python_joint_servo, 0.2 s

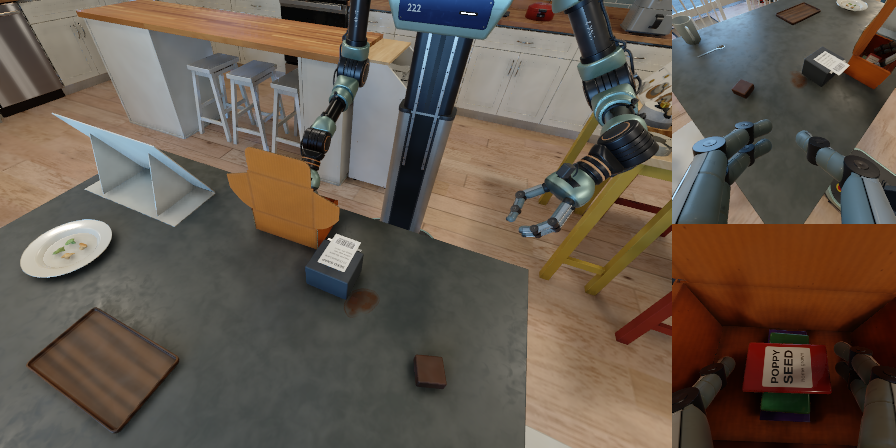R joints -12 4 85 4 -32 85, 482 -267 808, 66 -1 -75, 6 -100 6, 106, tips 0 -62 146, 12 60 147, -12 64 147. L joints -6 41 101 74 -60 39, 500 302 1008, 46 -54 -70, -77 -64 0, 25, tips 0 21 145, 12 -20 147, -12 -20 147. Torso joints 875. Base. Camera 1114 102 1469, -67 -25 -69, -38 93 3
right.servo_j([-0.206, 0.075, 1.482, 0.075, -0.559, 1.476])
right.gripper.move(0.106)
right.move_thumb(0.000, -0.062, 0.146)
right.move_index(0.012, 0.060, 0.147)
right.move_middle(-0.012, 0.064, 0.147)
left.servo_j([-0.104, 0.723, 1.771, 1.298, -1.055, 0.683])
left.gripper.move(0.025)
left.move_thumb(0.000, 0.021, 0.145)
left.move_index(0.012, -0.020, 0.147)
left.move_middle(-0.012, -0.020, 0.147)
torso.move(0.875)
base.move(0.000, 0.000, 0.000)

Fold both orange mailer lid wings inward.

right.move_index(0.012, 0.061, 0.146)
right.move_middle(-0.012, 0.062, 0.147)
left.gripper.move(0.024)
left.move_thumb(0.000, 0.022, 0.145)
